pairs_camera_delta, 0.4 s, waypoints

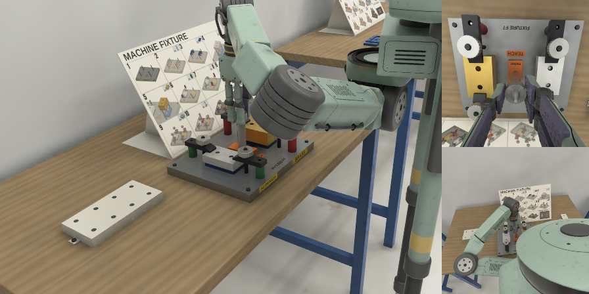R 49 -83 1142, 6 89 45, -59 40 -71, 29. Base. Camera 581, -6 -89 -45

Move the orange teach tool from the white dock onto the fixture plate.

grip=+19 | base forward=+0 left=+0 turn_left=+0.0
